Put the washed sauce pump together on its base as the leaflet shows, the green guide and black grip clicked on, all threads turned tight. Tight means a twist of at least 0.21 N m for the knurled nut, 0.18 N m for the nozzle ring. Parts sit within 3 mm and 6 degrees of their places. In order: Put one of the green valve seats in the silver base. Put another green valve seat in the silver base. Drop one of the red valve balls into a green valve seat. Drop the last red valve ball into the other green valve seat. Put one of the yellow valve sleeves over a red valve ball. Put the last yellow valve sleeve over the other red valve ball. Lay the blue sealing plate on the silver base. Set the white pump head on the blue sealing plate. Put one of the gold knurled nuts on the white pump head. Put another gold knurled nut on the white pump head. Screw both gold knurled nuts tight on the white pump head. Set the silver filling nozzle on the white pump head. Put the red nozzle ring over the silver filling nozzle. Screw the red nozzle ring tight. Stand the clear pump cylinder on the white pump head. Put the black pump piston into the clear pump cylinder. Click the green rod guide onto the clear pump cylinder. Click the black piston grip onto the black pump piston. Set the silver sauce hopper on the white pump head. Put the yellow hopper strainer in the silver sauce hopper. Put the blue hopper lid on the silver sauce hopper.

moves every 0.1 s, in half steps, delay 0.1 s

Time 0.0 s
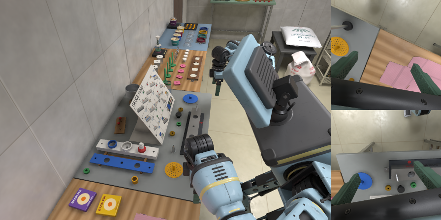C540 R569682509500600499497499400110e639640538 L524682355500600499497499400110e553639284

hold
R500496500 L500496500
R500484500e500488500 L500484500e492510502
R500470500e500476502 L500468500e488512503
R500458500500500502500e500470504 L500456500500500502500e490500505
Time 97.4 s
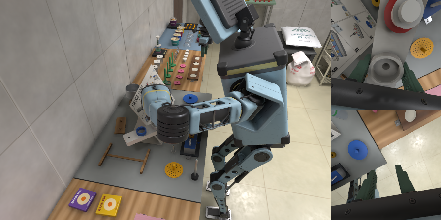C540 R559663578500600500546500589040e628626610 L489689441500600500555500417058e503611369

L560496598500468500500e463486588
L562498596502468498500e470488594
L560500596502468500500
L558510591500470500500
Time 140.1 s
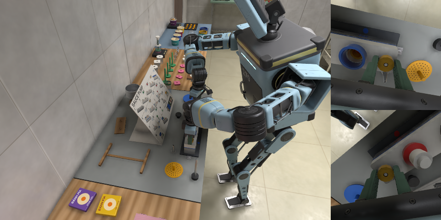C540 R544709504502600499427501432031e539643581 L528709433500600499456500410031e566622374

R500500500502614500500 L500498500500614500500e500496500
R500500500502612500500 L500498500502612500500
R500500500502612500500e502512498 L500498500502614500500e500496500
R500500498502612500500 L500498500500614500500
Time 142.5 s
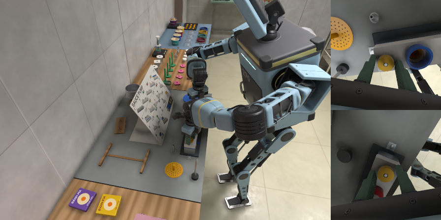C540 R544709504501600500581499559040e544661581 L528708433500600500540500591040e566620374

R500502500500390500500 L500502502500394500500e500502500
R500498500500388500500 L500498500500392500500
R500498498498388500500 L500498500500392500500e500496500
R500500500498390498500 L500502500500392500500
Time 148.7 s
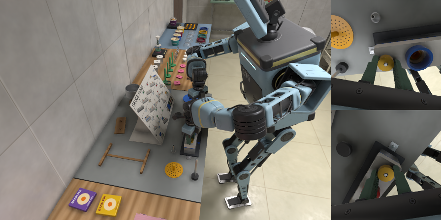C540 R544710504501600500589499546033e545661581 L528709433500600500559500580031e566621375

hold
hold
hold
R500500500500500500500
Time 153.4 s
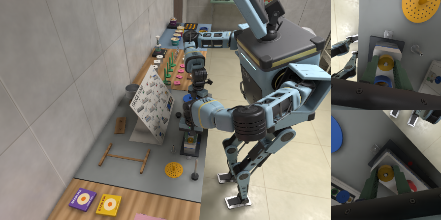C540 R544710504502600500552499414031e537637579 L528709433500600500411500546031e566621374

R500500500502616500500 L500502500500610500500
R500500500502614502500 L500502500500588500500
R500500500502612502500 L500502500500564500500e500498500
R500500500502612500500 L500502500500554500500
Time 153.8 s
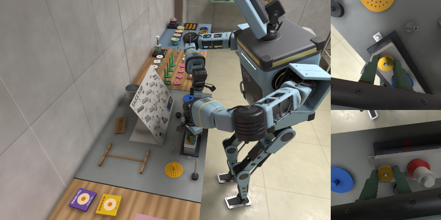C540 R544710504501600500480500402031e538639580 L528709433500600499454501589031e566622374

R500500500502612500500 L500502500502552500500
R500500500502612500500 L500502500502552500500
R500500500500496500500 L500500500500498500500
hold
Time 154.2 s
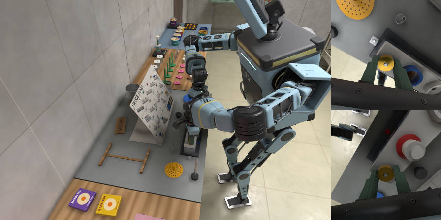C540 R544710504501600500419501441031e539644581 L528709433500600500486500599031e566622374

hold
hold
hold
L500500500500506500500
L500500500500514500500
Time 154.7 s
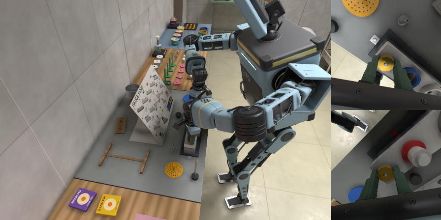C540 R544710504501600500435500424031e539643581 L528709433500600500476500597031e566622374

hold
hold
hold
L500500500500514500500
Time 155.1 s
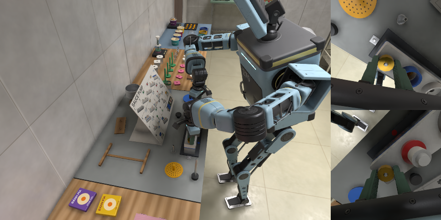C540 R544710504501600500435500424031e539643581 L528709433500600500481500598031e566622374

L500500500500524500500e498494502
L500500500500518500500
L500500500500508500500
hold
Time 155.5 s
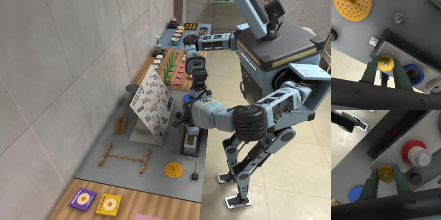C540 R544710504501600500435500424031e539643581 L528709433500600500492500600030e566621374

hold
L500500500500516500500
L500500500500532500500
L500500500500534500500
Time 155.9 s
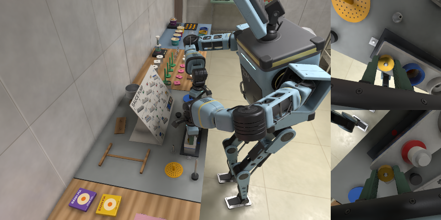C540 R544710504501600500435500424031e539643581 L528709433501600500497500600030e566621374

L500500500500528500504
L500500500500518500500
hold
hold
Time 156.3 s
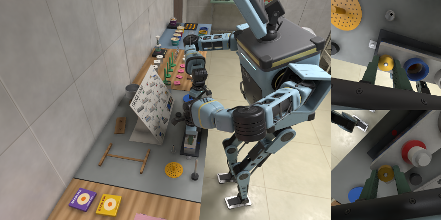C540 R544710504501600500435500424031e539643581 L528709433501600500516500599029e566622374

hold
hold
R500500500500546500500 L500500500500502500511
R500500500500592500500e504512502
R500500500500610500500
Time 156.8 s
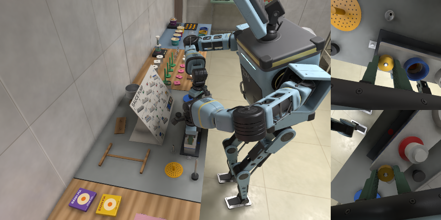C540 R544710504501600500414501448031e539645581 L528709433501600500517500599040e566622374

R500500500500612500500
R500500500500614500500
R498500500500612500500e504516502
R498500500500612498500
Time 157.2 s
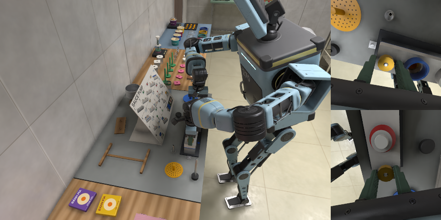C540 R544710504501600499402501519031e540648581 L528709433501600500518500598040e566622374

R498500500500612498500
R498500500500614498500
R498500500500610498500
R498500500500588500500
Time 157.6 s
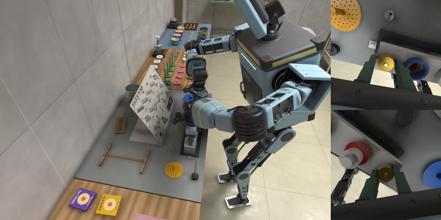C540 R544710504501600499448501585031e541653581 L528709433500600500518500598040e566622374

R498500500500564500500
R498500502500554500500e502504500
R498500502500552500500
R498500502500552500500
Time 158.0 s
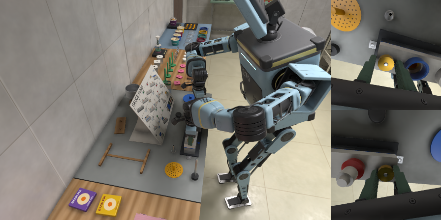C540 R544710504501600499494501600031e543656581 L528709433500600500518500598040e566622374

R498500502500552500500
R498500502500552500500
R498500502500550500500
R498500502500550498500
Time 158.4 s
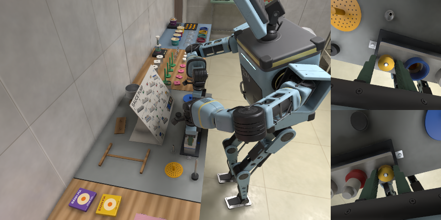C540 R544710504501600499536500593031e544659581 L528709433500600500518500598040e566622374

R498500502500552498500
R498500502502552500500
R498500502502550500500
R500500502500540500500
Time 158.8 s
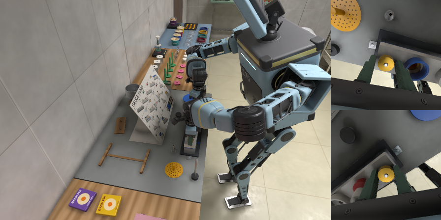C540 R544710504501600500568499574031e545661581 L528709433501600500518500598040e566622374

R500500500500526500500
R500500500500518500500e500496500
R500500500500516500504
R500500500500516500500
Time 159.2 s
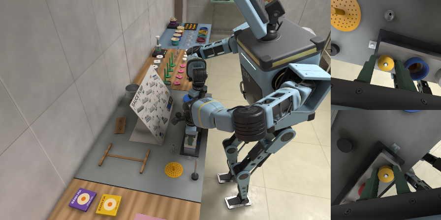C540 R544710504501600499578499562029e545662581 L528709433500600500518500598040e566621374

R500500500500518500500
R500500500500494500500 L500498500
hold
hold
